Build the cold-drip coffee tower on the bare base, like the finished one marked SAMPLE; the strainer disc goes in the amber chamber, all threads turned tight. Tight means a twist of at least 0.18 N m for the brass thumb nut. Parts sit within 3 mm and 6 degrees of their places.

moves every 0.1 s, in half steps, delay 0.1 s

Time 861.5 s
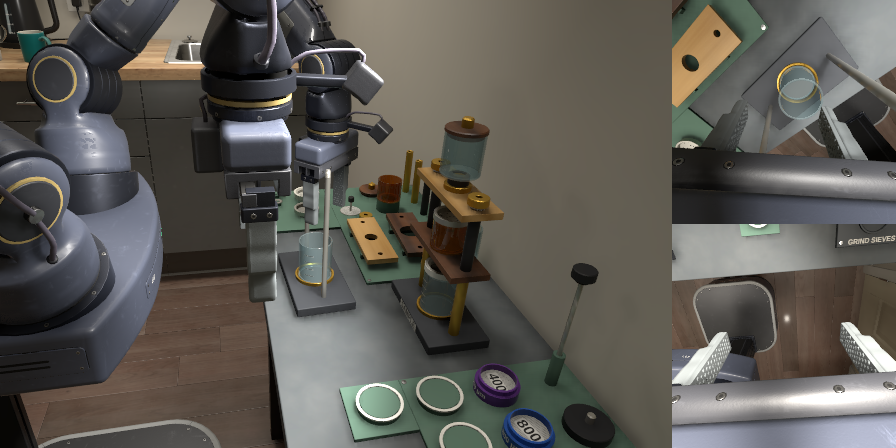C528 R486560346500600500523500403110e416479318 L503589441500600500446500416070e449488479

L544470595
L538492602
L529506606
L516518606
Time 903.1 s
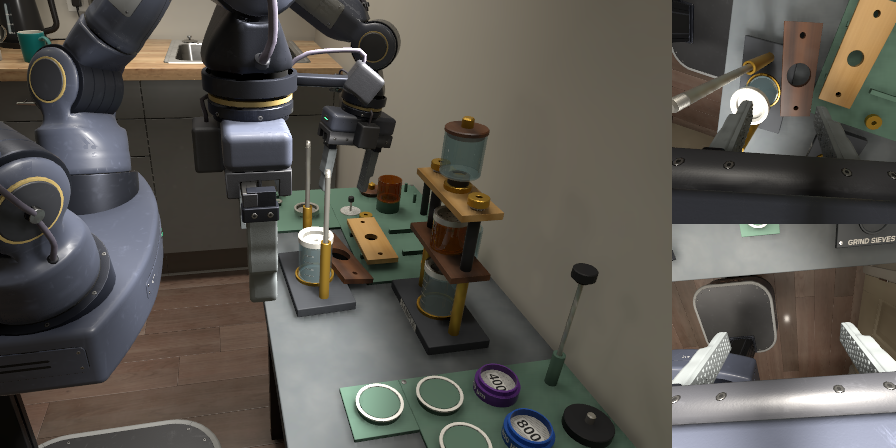C528 R486560346500600500523500403110e416479318 L506593446481598496589518542062e454490461

L495602511498496506500
L496580505499498502500
L498548501
L498518501
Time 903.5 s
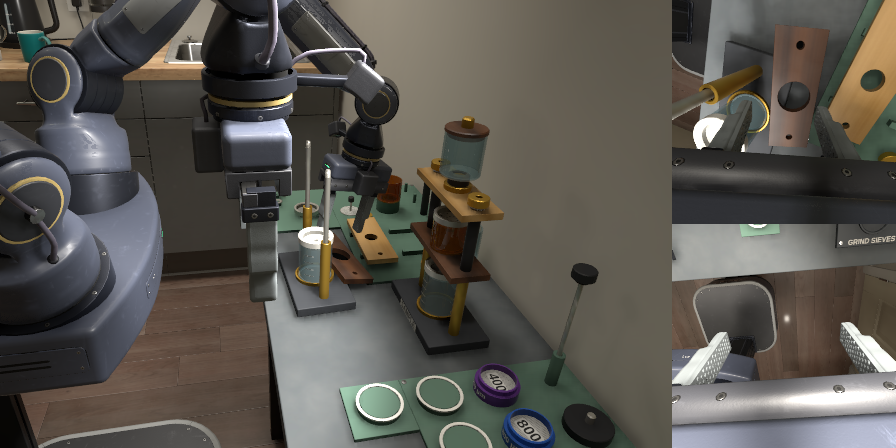C528 R486560346500600500523500403110e416479318 L506610447479598495587521544062e462499461

hold
hold
L500514500499500502500
L500530500496500505500
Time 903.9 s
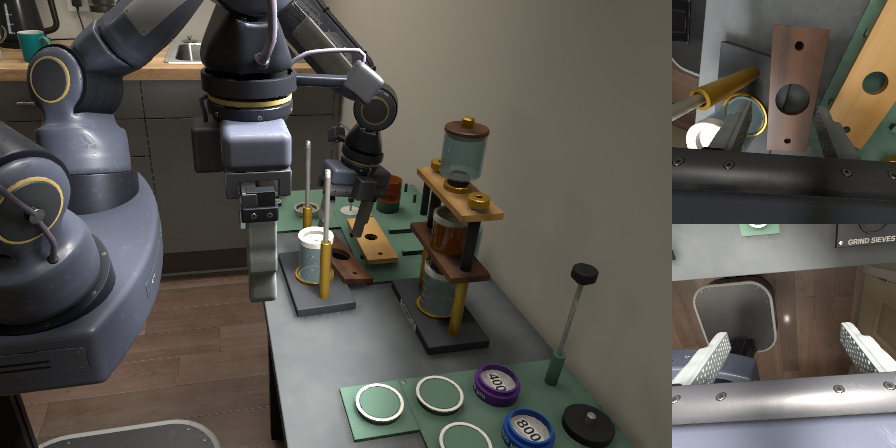C528 R486560346500600500523500403110e416479318 L506611447479598495587521544062e463499461

L499540502
L499536502
L498538499
L498534499
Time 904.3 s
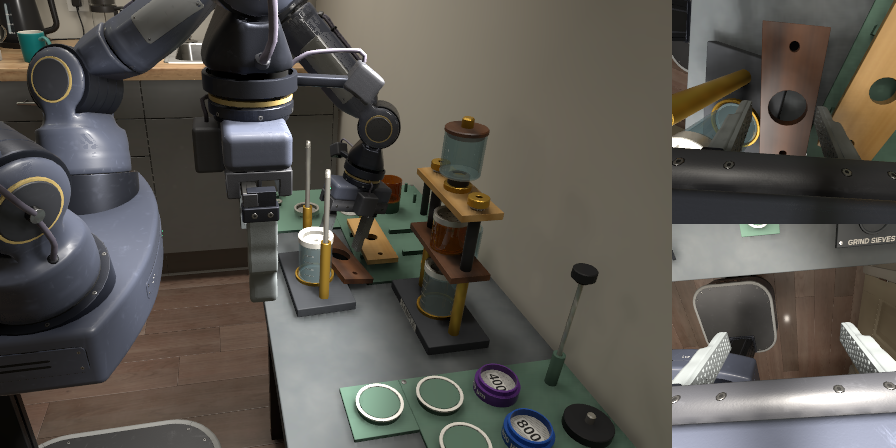C528 R486560346500600500523500403110e416479318 L506619447476597494587524544062e467505461

L498522501
hold
hold
L498498499500500500460
L498498499500500500460
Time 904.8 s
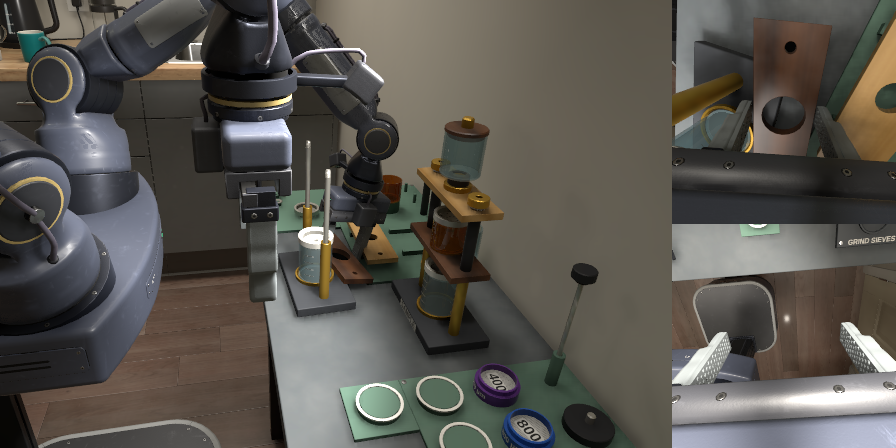C528 R486560346500600500523500403110e416479318 L506622447477597494587524544062e468507460

L498498501500500500460
hold
L499498502500500500490
L500500500500500500490
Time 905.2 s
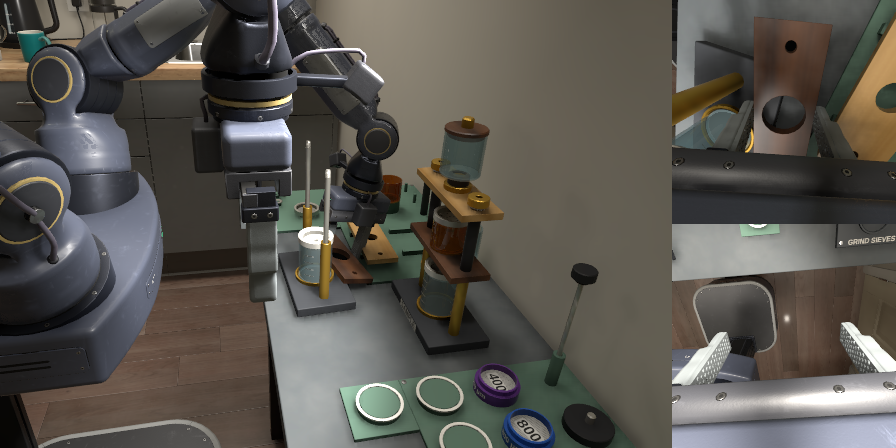C528 R486560346500600500523500403110e416479318 L506622447476597494587524544057e468507460

L498500499500500500490
hold
hold
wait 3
L500474506e491486510
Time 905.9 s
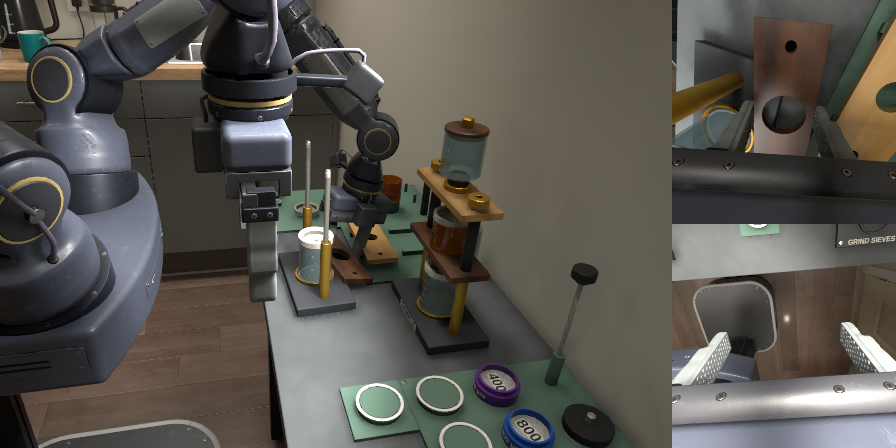C528 R486560346500600500523500403110e416479318 L506622447476597494587524544057e468507460

L501448511e482472514
L503432511501500498500e473462513
L502428509
L502412507501504496500
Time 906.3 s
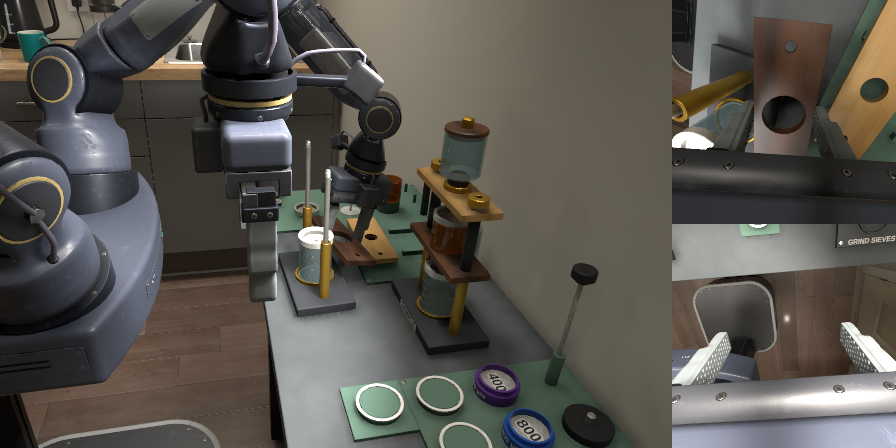C528 R486560346500600500523500403110e416479318 L506610449477597494587523544057e463500463

L502396507502506494500
L501386504502506492500
L501382502500506492500
L501386498501506490500
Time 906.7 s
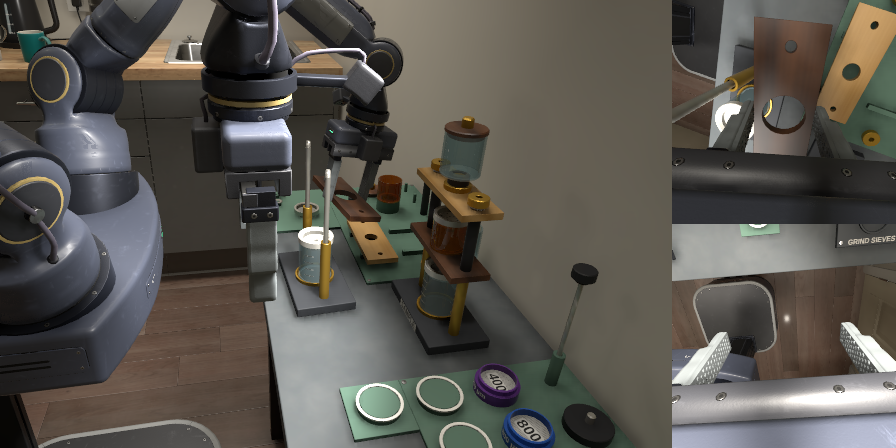C528 R486560346500600500523500403110e416479318 L507588450482598496590518540057e452488464

L501388488501508488500
L500392463504512485500
L497408443505514481500
L497428437503514480500
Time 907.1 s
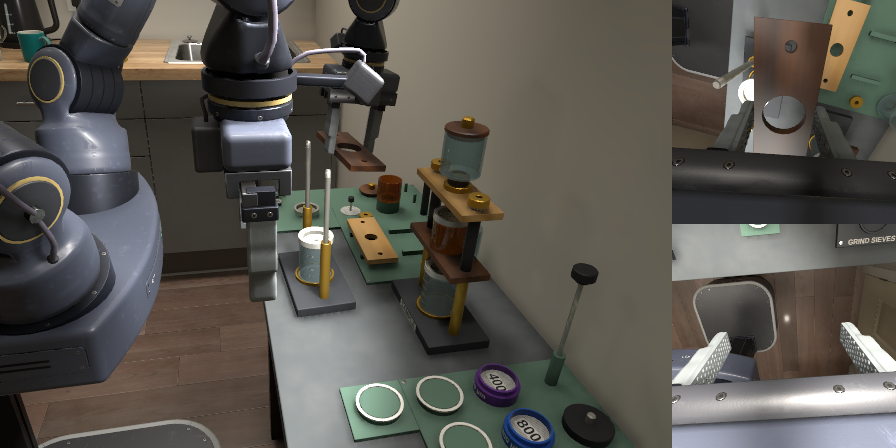C528 R486560346500600500523500403110e416479318 L508565441495600499595505532057e441480462

L497450445502512484500
L498474468500508492500
hold
hold
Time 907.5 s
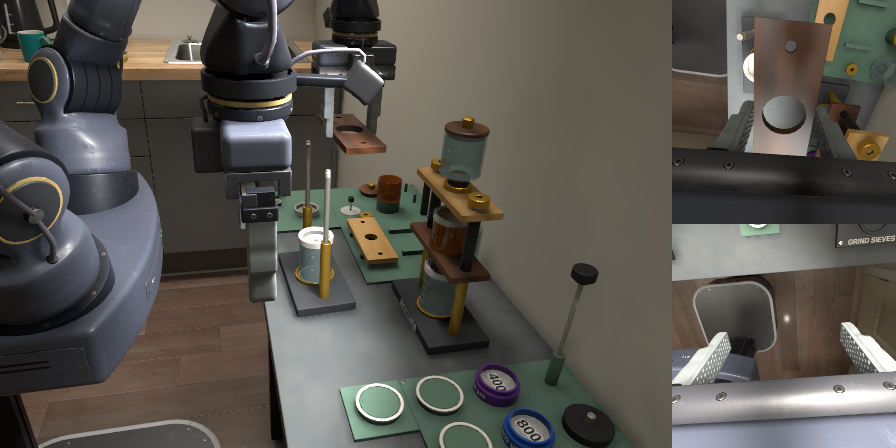C528 R486560346500600500523500403110e416479318 L508560435500600500596500528057e437477460

hold
hold
hold
L472506494
L450514486
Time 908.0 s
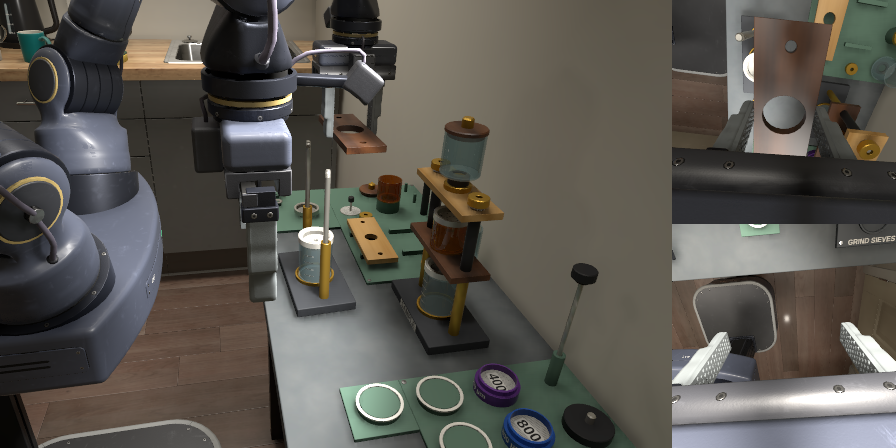C528 R486560346500600500523500403110e416479318 L507560436500600500596500528057e436477460

L438518483
L444518484
L465518492
L484520498
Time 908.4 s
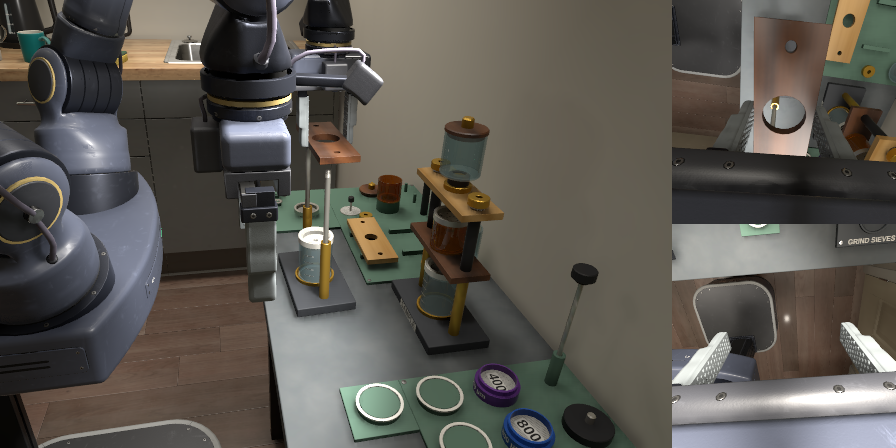C528 R485560346500600500523500403110e416479318 L496565432500600500596500528057e430474461

L498520501
L498520501
L498518501
L498518501
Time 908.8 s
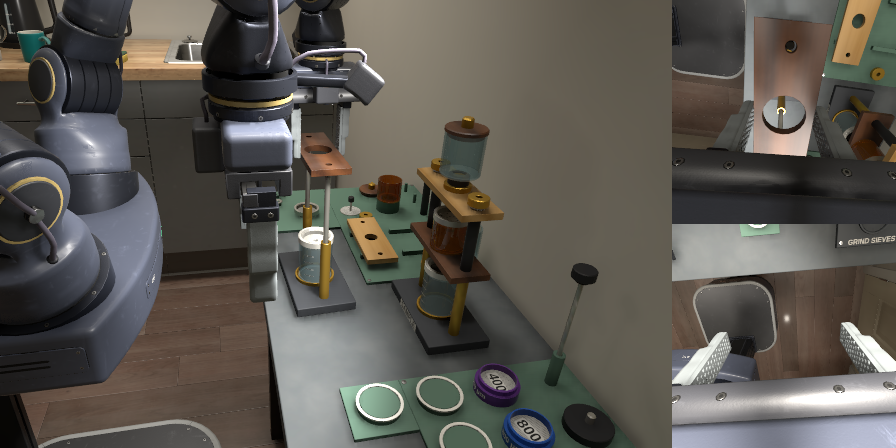C528 R486560346500600500523500403110e416479318 L496569432500600500596500528057e432475460

L498512501
hold
hold
hold
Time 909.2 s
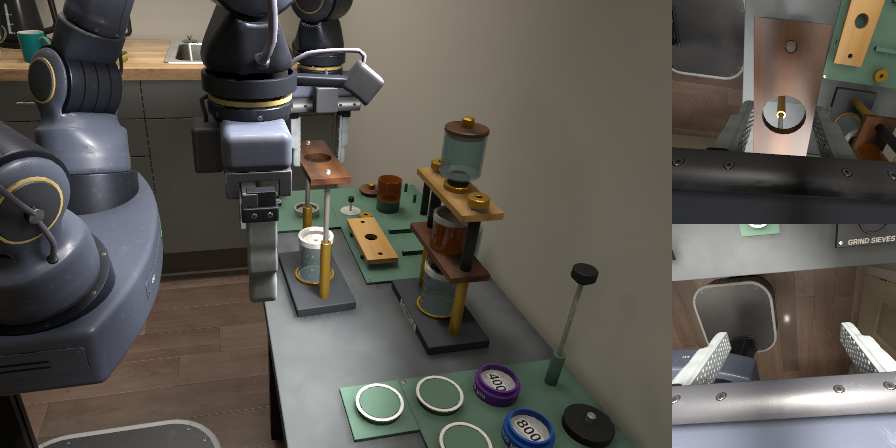C528 R486560346500600500523500403110e416479318 L496571432500600500596500528057e432475460

L498518501
L498540501
L498556501
L498558501e528516495
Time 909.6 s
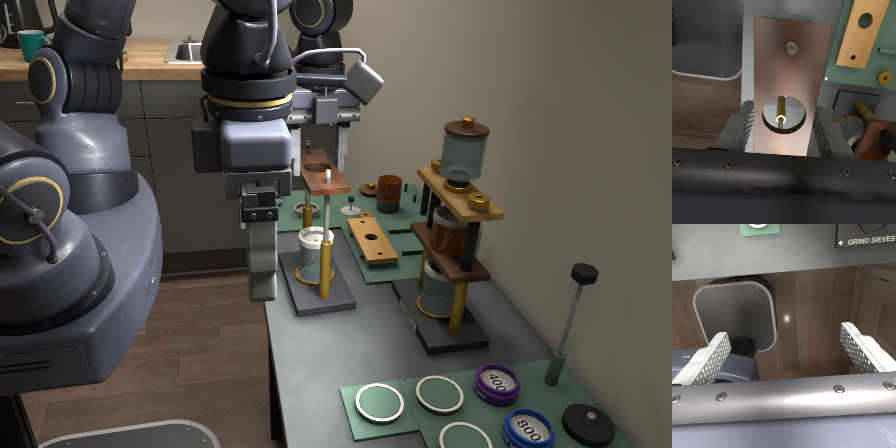C528 R486560346500600500523500403110e416479318 L496579432500600500596500528057e435476458

L498558501
L498558501
L498556501
L498552501
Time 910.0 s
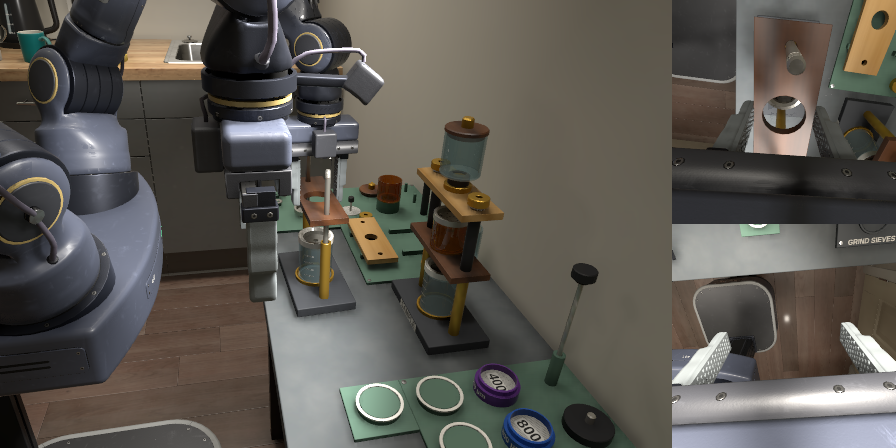C528 R486560346500600500523500403110e416479318 L496591432500600500596500528057e442480457

L498542501
L498528501
L498514501
hold
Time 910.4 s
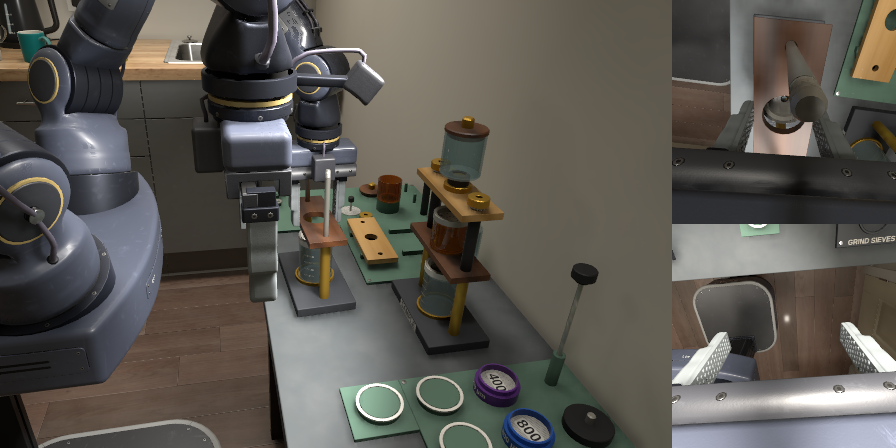C528 R486560346500600500523500403110e416479318 L496596432500600500596500528057e445482455

hold
hold
L498502501500500500515
hold
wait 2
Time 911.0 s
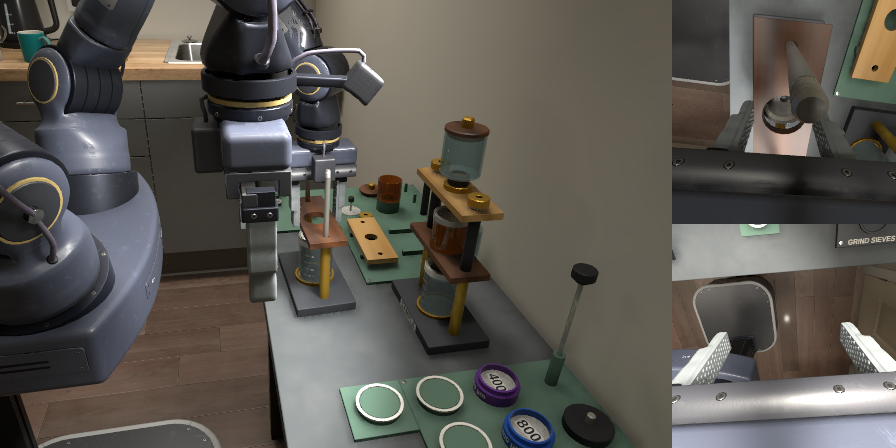C528 R486560346500600500523500403110e416479318 L496596432500600500596500528064e445483455

hold
hold
L508484502
L525460507500506500500
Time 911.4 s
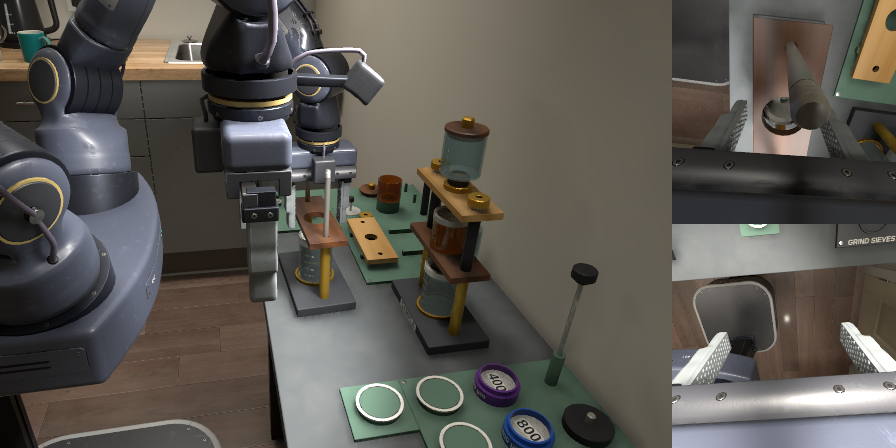C528 R486560346500600500523500403110e416479318 L496596432500600500596500528072e445483455

L553448519498512499500
L582454535499520498497
L596474550500524500500
L599490561500528500500
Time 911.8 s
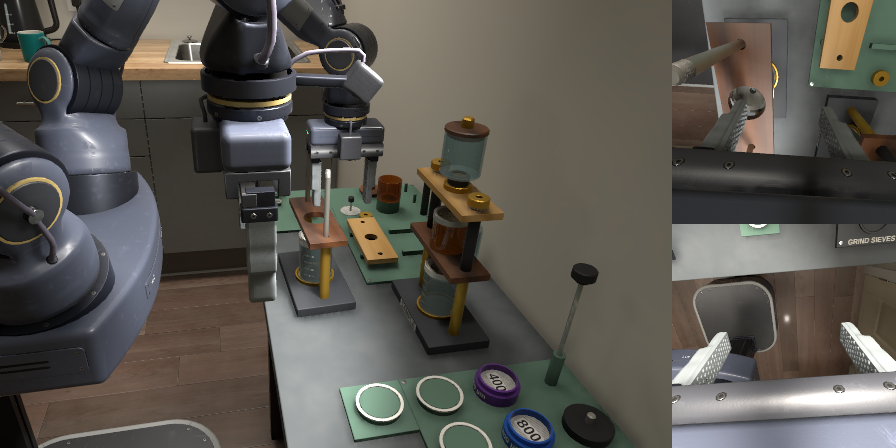C528 R486560346500600500523500403110e416479318 L511588438500600500599500516069e449486459

L591502569500530500500
L585508582501534498500
L571514588501534498500
L562518598501534498500
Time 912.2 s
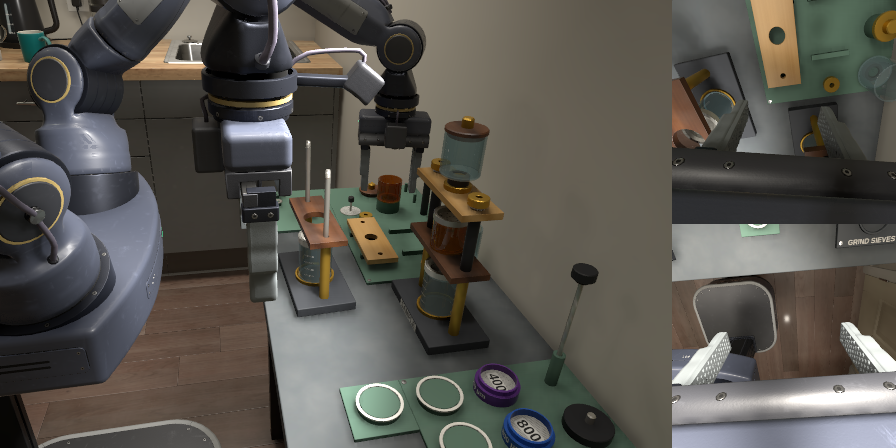C528 R486560346500600500523500403110e416479318 L529589454500600500600500493069e459496466

L549522605500534500500
L534522607500534500500
L521524612501532498500
L509524615501532498500e504536566
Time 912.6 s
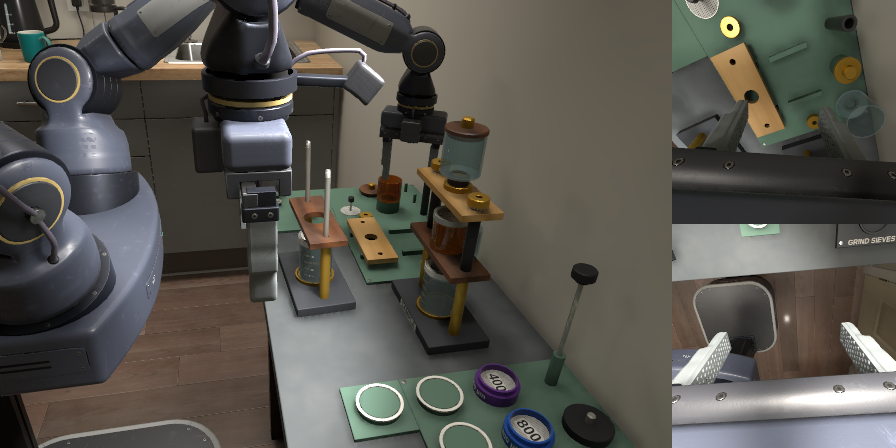C528 R486560346500600500523500403110e416479318 L537594475500600500595500470069e465505477

L497526615501530498500
L484524616500528500500
L477520606500526500500
L474514584500520500500
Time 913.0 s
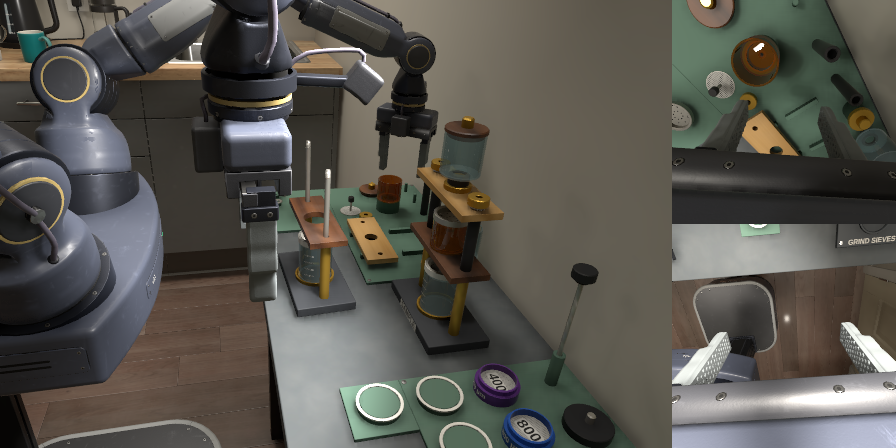C528 R486560346500600500523500403110e416479318 L535599498500600500587500451069e463511490

L478508556501512498500
L488504528
L496500505502502501500
hold
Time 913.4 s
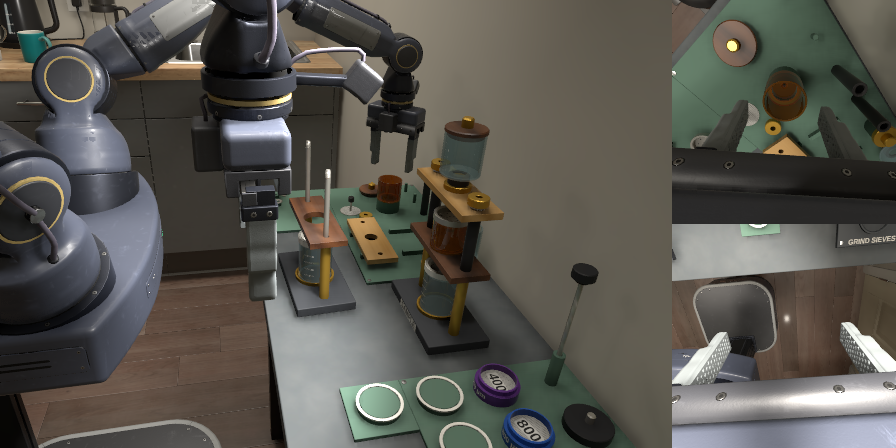C528 R486560346500600500523500403110e416479318 L533600506500600500584500446069e462511494

hold
L497516497
L497532497
L497544497
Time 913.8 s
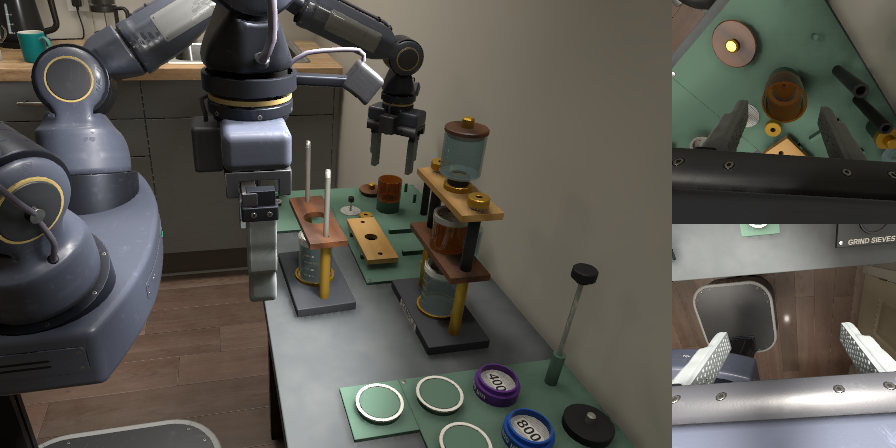C528 R486560346500600500523500403110e416479318 L533604506500600500584500446069e462512494

L500542500
L498540499
L498534501
L498520501
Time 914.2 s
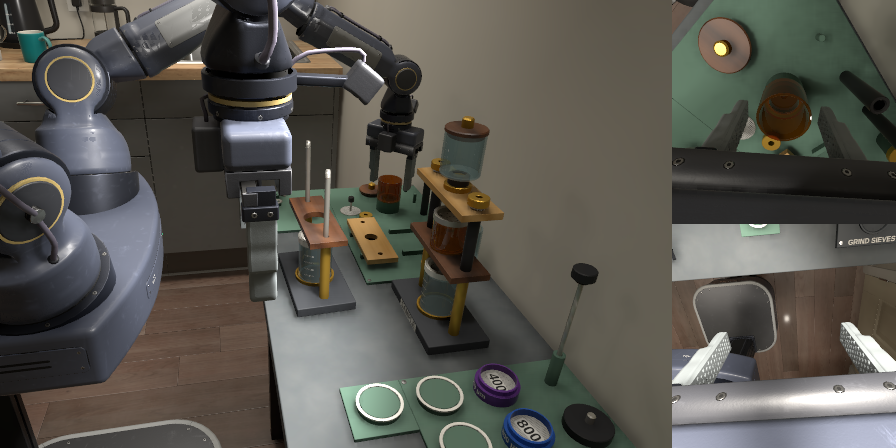C528 R486560346500600500523500403110e416479318 L533613506500600500584500446069e465516494

hold
hold
L498496499498500499477
hold
L498498499
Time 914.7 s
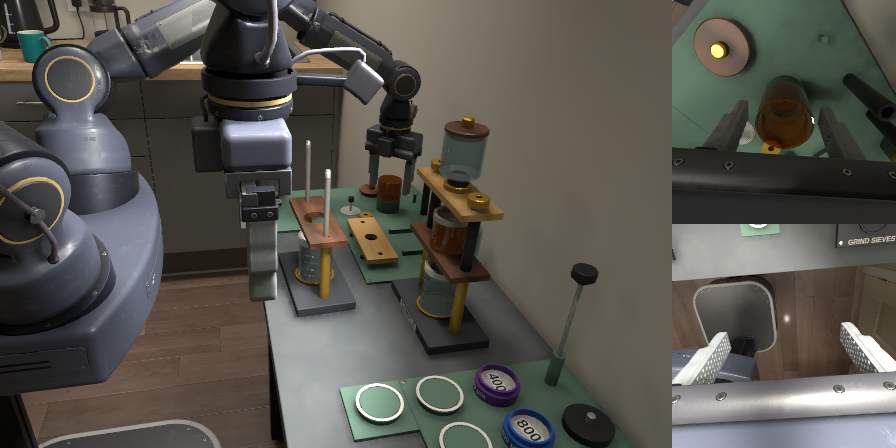C528 R486560346500600500523500403110e416479318 L533613506500600500584500446069e465517495

hold
hold
hold
hold
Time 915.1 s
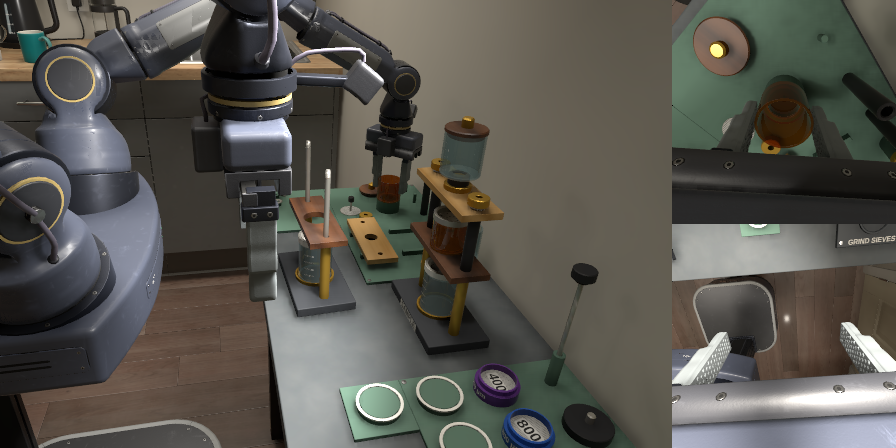C528 R486560346500600500523500403110e416479318 L533613505500600500584500446051e465517494

hold
L498498499500500500495
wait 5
L499498498
hold
L498498499
hold
L498494499
L498474499
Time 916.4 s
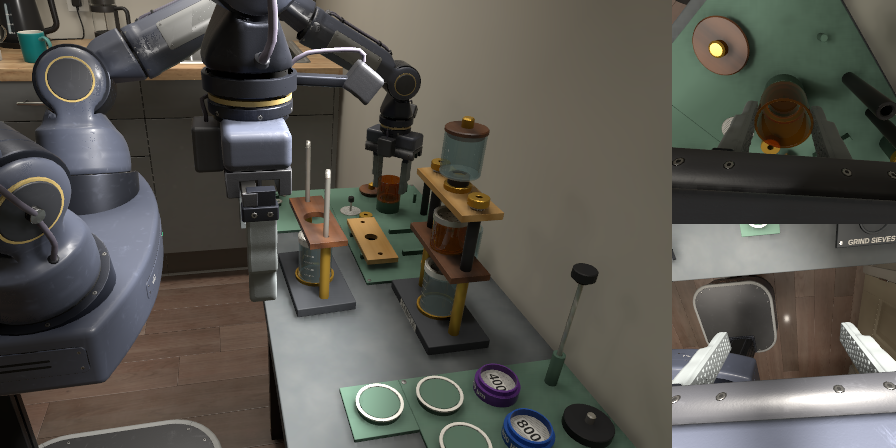C528 R486560346500600500523500403110e416479318 L533613505500600500584500446051e465517494

L499450498
L494436492
L490430485
L482424468
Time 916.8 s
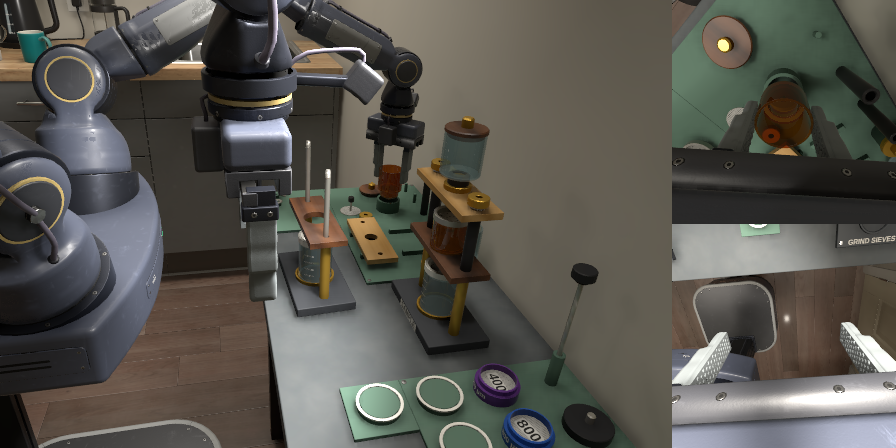C528 R486560346500600500523500403110e416479318 L533603504500600500584500446051e462510493

L474420451
L466418436
L462422429
L461430425
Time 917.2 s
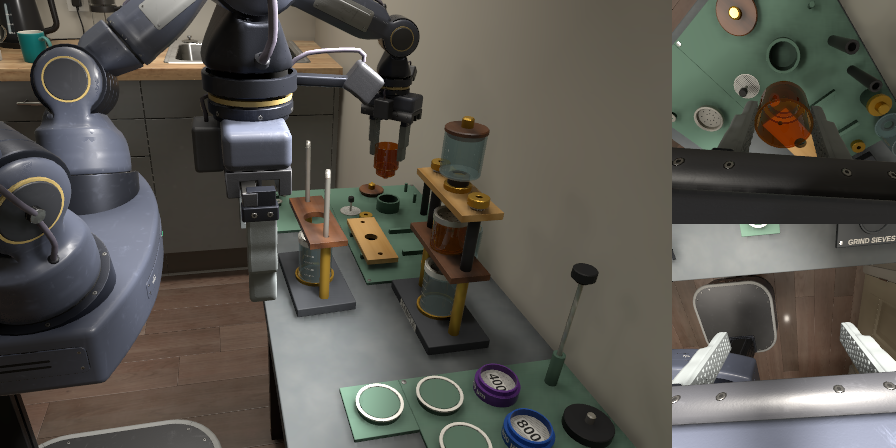C528 R486560346500600500523500403110e416479318 L527587494500600500584500446051e454497488

L459434422500500500500
L458438420
L455438417
L453438414e458462478
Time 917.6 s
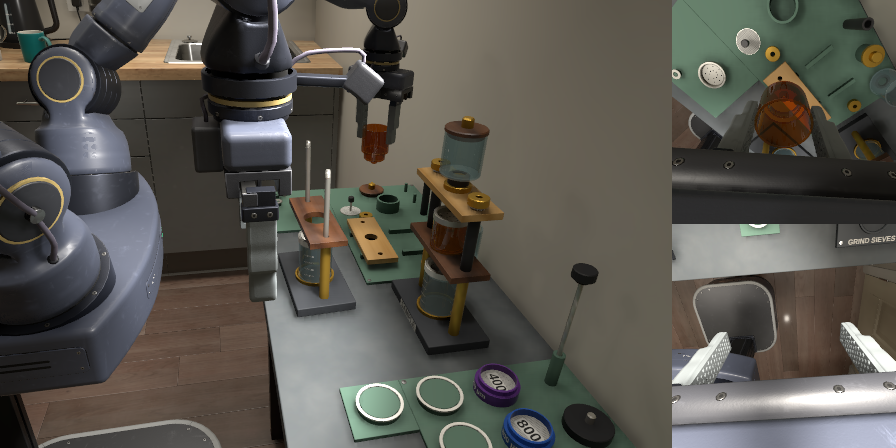C528 R486560346500600500523500403110e416479318 L518573475500600500584500446051e445486482

L455442417e462468481
L455446415
L456446413
L454448412
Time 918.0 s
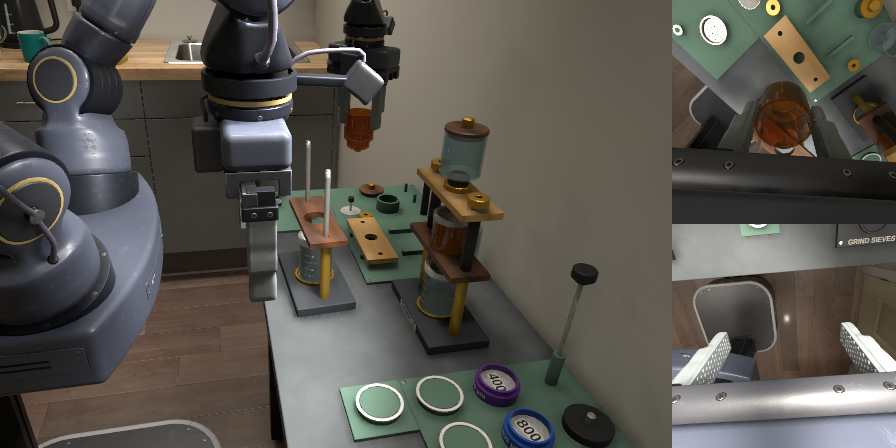C528 R486560346500600500523500403110e416479318 L510563460500600500584500446051e436479477

L453450414
L454452412
L454456410
L460470427
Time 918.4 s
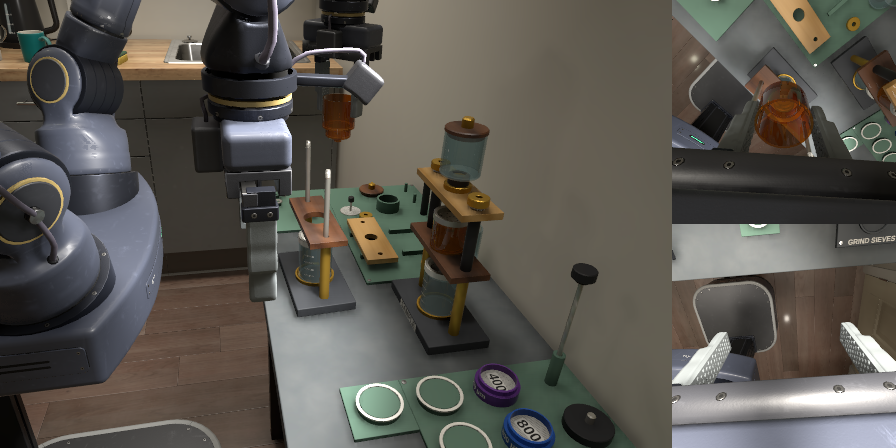C528 R486560346500600500523500403110e416479318 L501553442500600500584500446051e431475472

L468484443
L482494468
hold
L498500501
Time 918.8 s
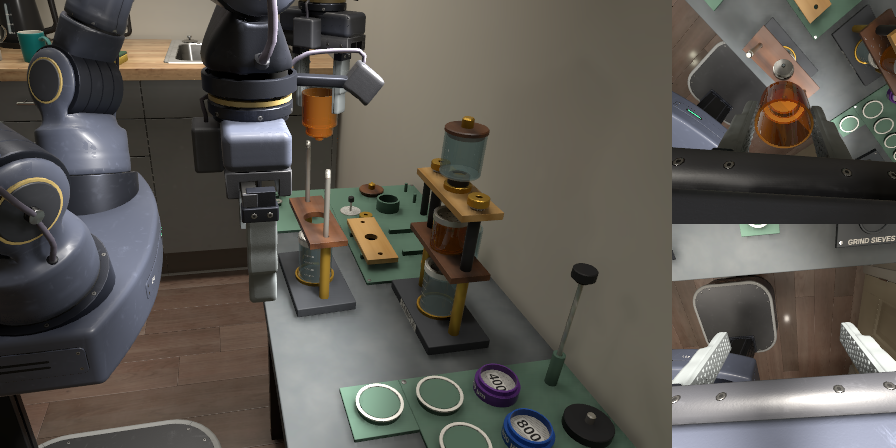C528 R486560346500600500523500403110e416479318 L496550432500600500584500446051e429475470

hold
L496504501
L498530501
L498564501
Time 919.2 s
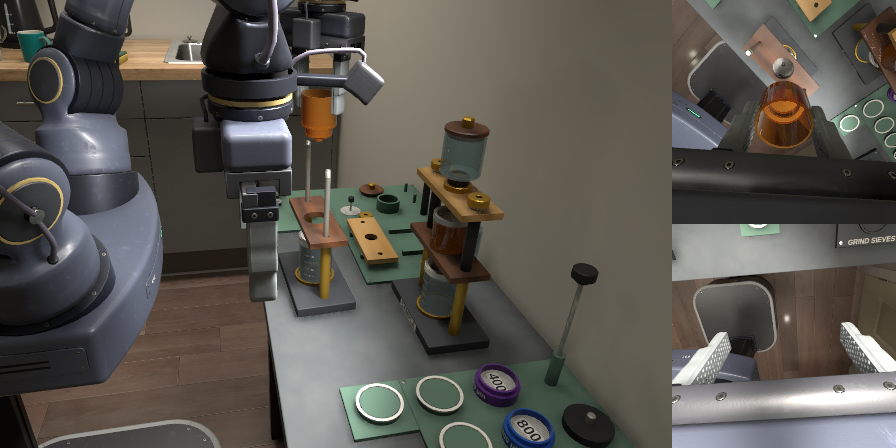C528 R486560346500600500523500403110e416479318 L496551432500600500584500446051e430475470

L499592504
L497602503
L495602503
L496588501501500498500
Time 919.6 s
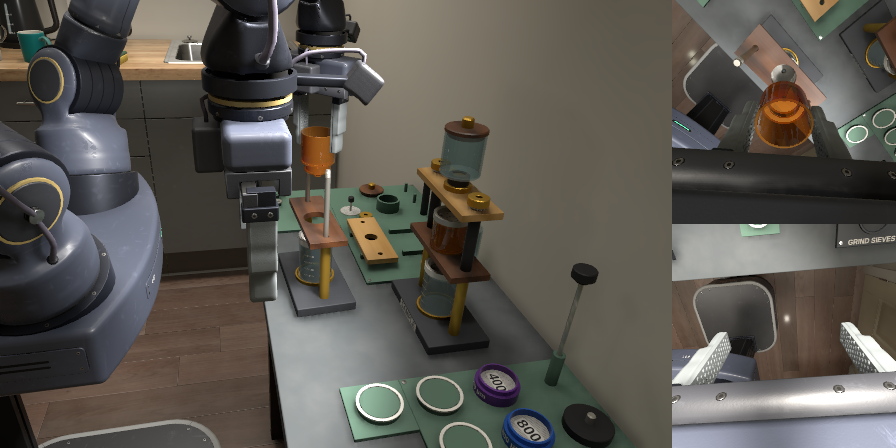C528 R486560346500600500523500403110e416479318 L496570432500600500584500446051e436478468

L498564501
L498540501
L498530501
L498528501
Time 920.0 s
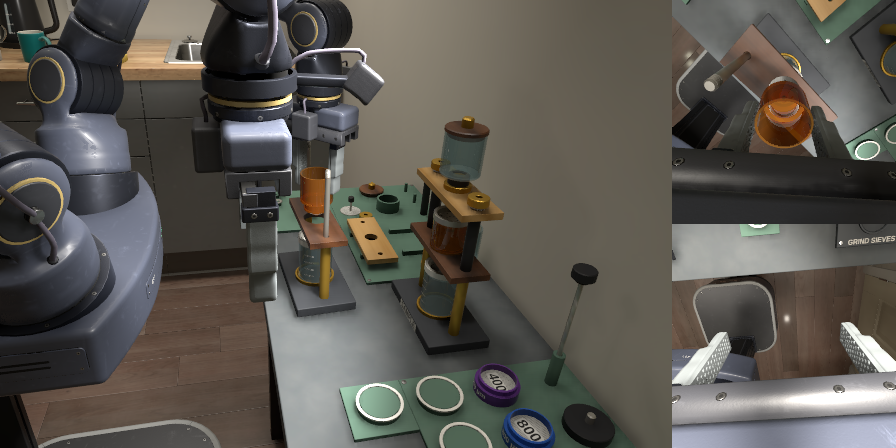C528 R486560346500600500523500403110e416479318 L496582432500600500584500446051e440480466

L498530501
L498528501
L498518501
L498506501
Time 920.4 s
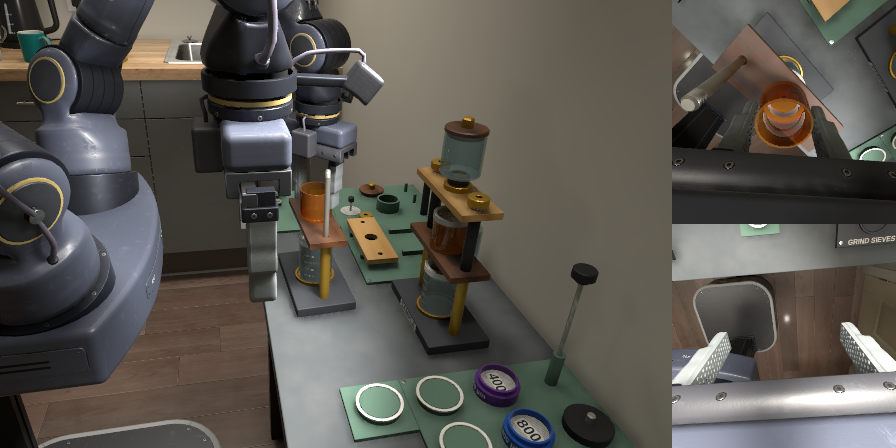C528 R486560346500600500523500403110e416479318 L496588432501600500584500446051e443482465

hold
hold
L498502499500500500515
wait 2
L498502501
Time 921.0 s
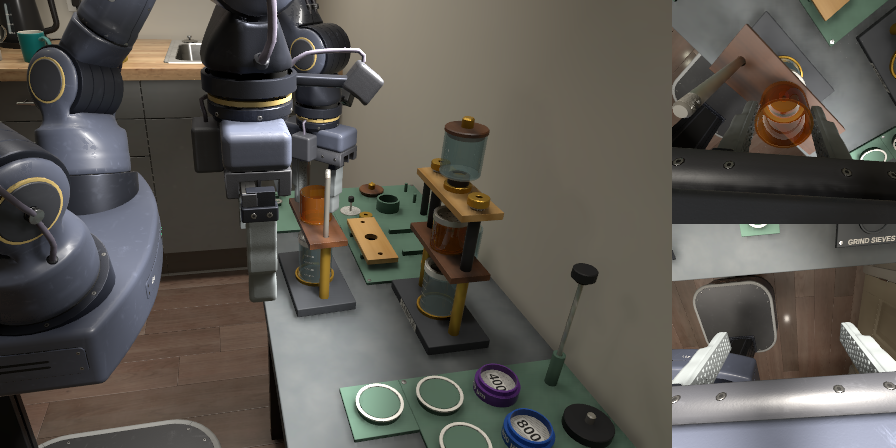C528 R486560346500600500523500403110e416479318 L496589432501600500584499446053e443482465

hold
hold
L498478501
L498448501
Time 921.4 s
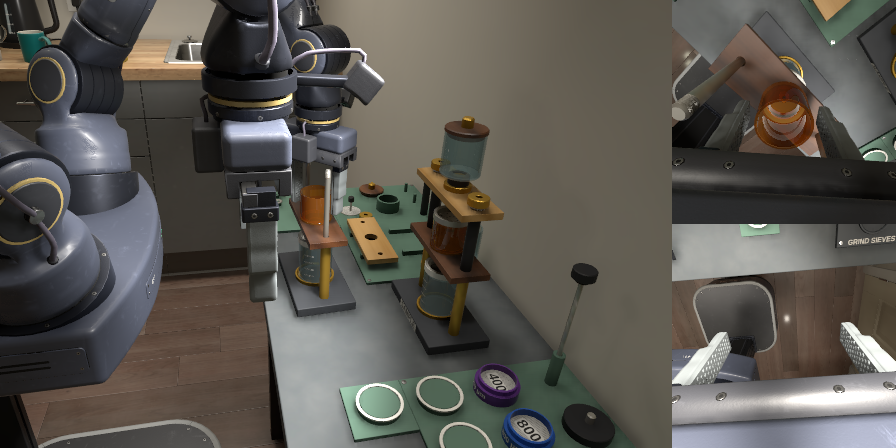C528 R486560346500600500523500403110e416479318 L496589432500600500584500446066e443481465

L500418506e465480521
L501398517e459478528
L506400537500500500464
L512412561
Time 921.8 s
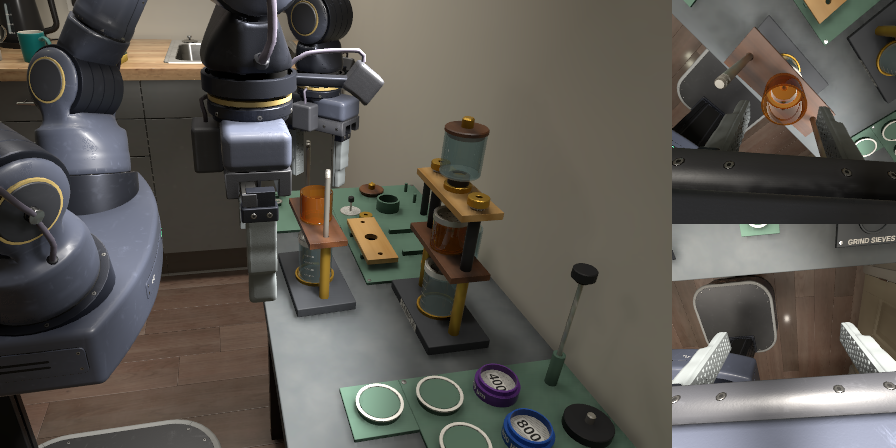C528 R486560346500600500523500403110e416479318 L496572434501600500584499446066e434477470

L518446584
L522482600
L522516608
L522536606
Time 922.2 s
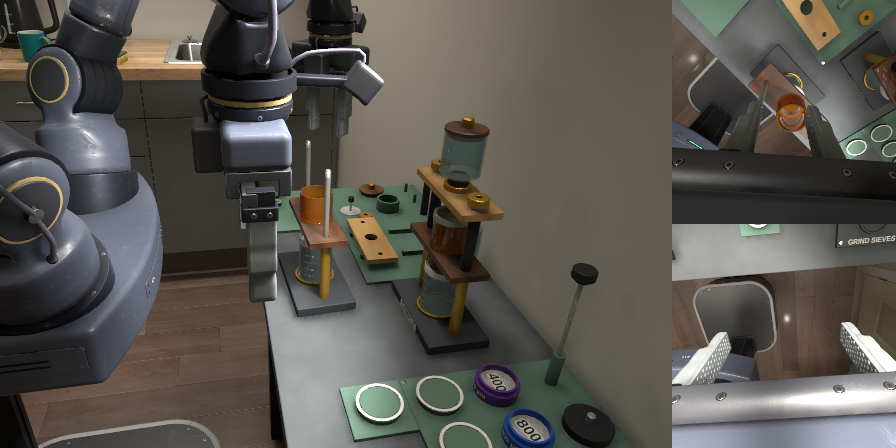C528 R486560346500600500523500403110e416479318 L501563452500600500584500446030e432477478

L520550599
L519558595
L518562590
L518566590
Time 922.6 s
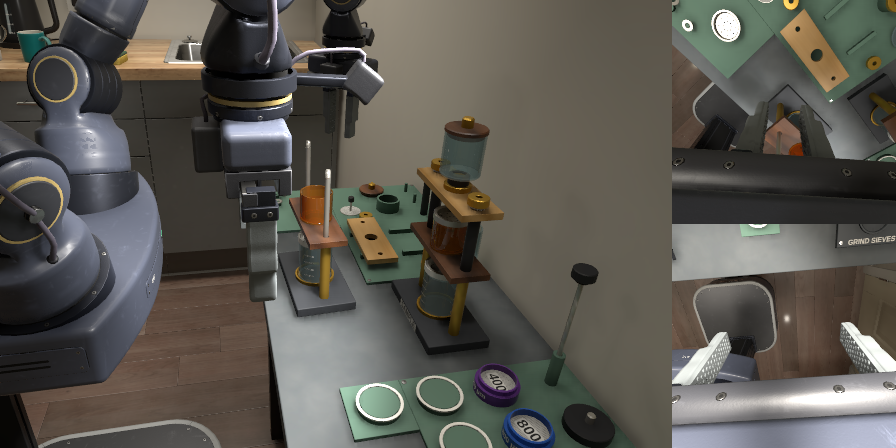C528 R486560346500600500523500403110e416479318 L505574471500600500584500446030e436481484

L519572588
L518576584
L517580580
L514582575
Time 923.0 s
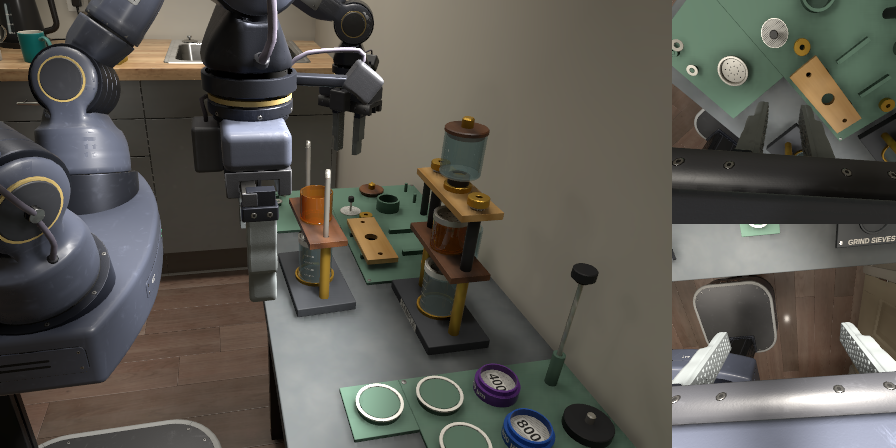C528 R486560346500600500523500403110e416479318 L510591491500600500584500446030e444489490

L512582561500500500500
L509576542
L504554524
L502524509
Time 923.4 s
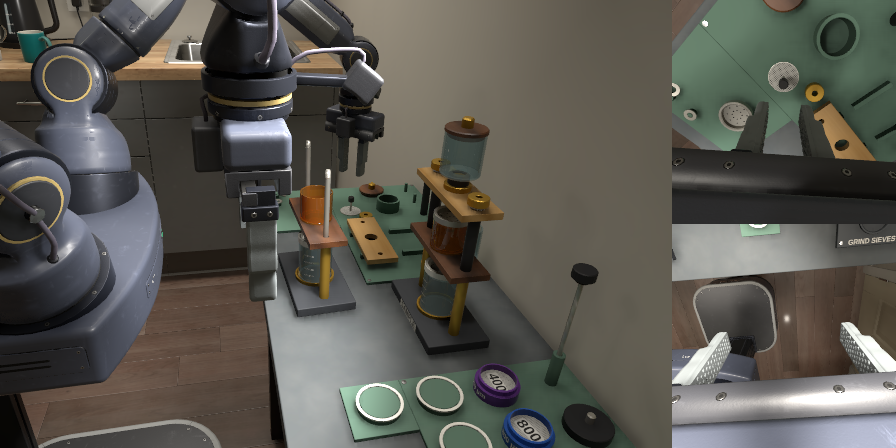C528 R486560346500600500523500403110e416479318 L512605500500600499584500446030e451498495

hold
hold
hold
L498526499
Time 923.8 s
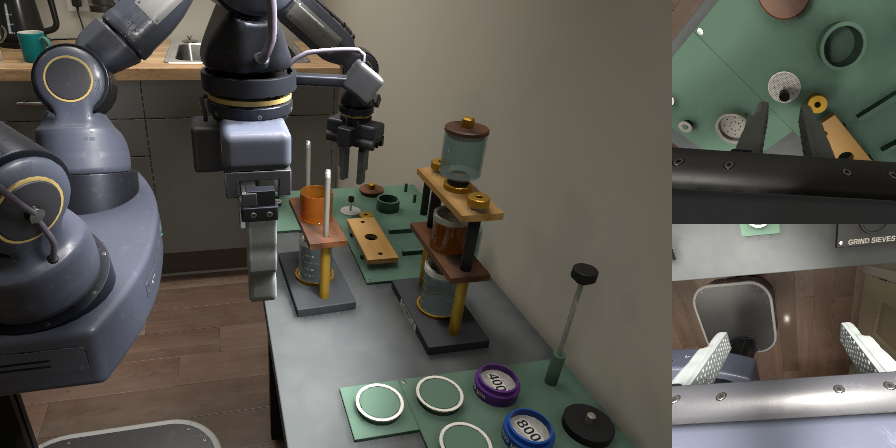C528 R486560346500600500523500403110e416479318 L512607501500600500584500446030e452499495

L498552499
L498562499e524536511
L500550500
L498532501
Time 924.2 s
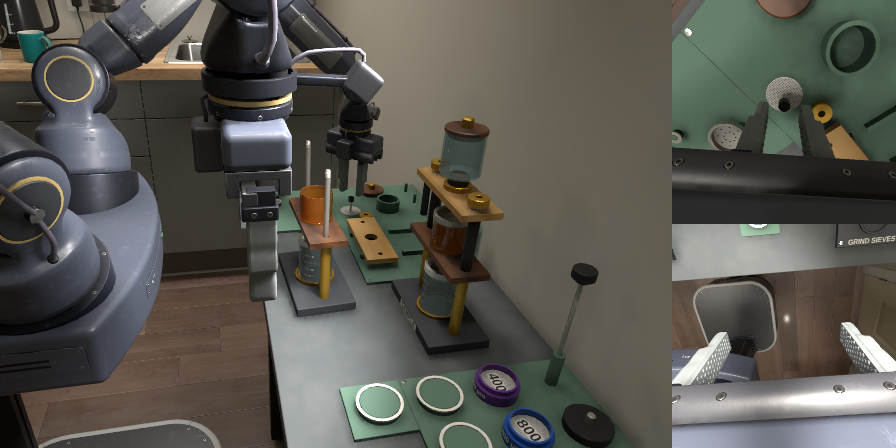C528 R486560346500600500523500403110e416479318 L512618501500600500584500446030e456505496

L498512499
hold
L498498499500500500470
hold
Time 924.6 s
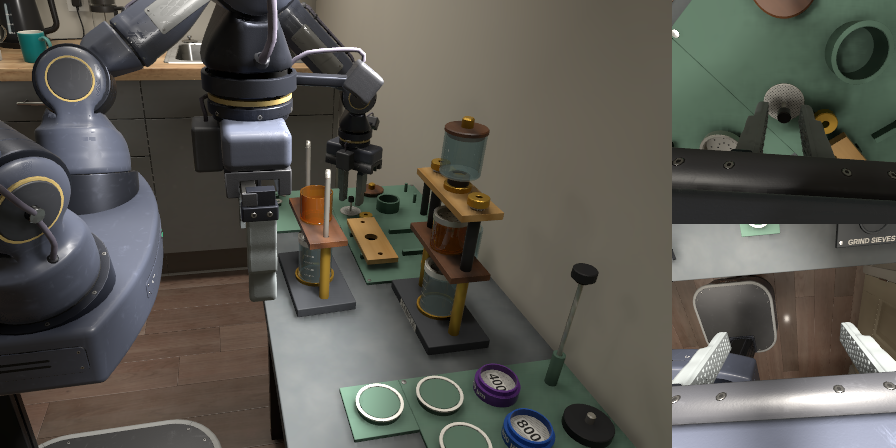C528 R486560346500600500523500403110e416479318 L512619501500600500584500446030e457505496

hold
hold
hold
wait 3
L498472499
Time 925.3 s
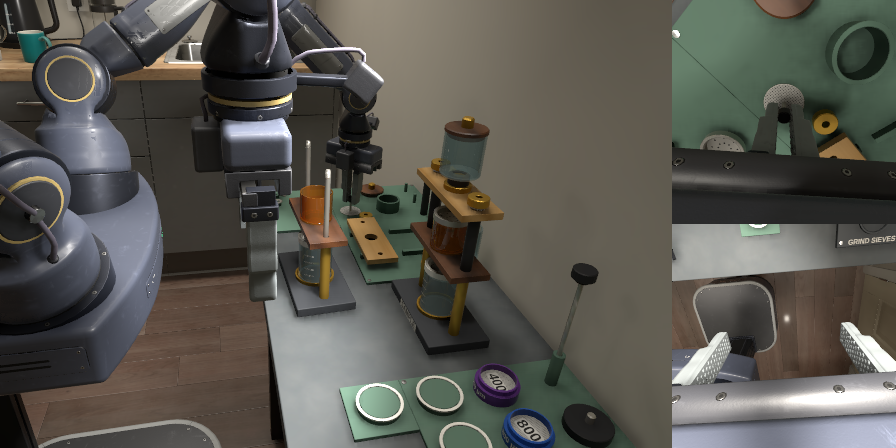C528 R486560346500600500523500403110e416479318 L512619501500600500584500446011e457506496

L499446498
L503430490
L505428481
L511424461
